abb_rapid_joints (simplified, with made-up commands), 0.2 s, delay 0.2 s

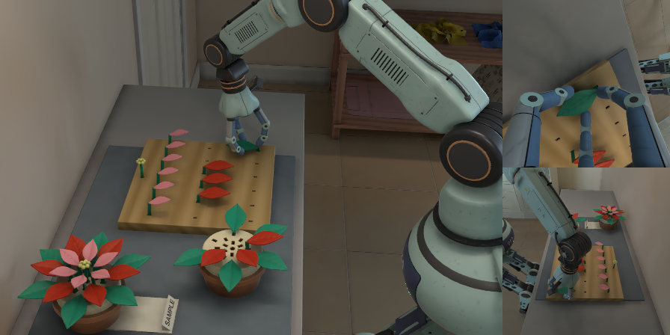R joints 36 48 77 -1 60 -156, 407 -353 56, -22 3 -97, -49 86 14, 42, tips 0 -30 146, 23 13 147, -27 15 147. Torso joints 254. Base. Camera 318 1021 976, 5 -81 -59, -100 -7 2
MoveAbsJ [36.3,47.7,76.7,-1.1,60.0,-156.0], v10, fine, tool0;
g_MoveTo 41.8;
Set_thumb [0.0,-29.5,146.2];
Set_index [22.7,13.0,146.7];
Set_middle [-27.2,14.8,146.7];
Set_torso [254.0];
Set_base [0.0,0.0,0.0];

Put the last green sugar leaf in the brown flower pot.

MoveAbsJ [36.3,46.9,76.9,-1.1,60.6,-156.1], v30, fine, tool0;
g_MoveTo 26.9;
Set_thumb [0.0,-26.9,145.3];
Set_index [22.4,12.7,146.6];
Set_middle [-24.6,11.3,145.7];
Set_base [0.1,0.0,0.0];
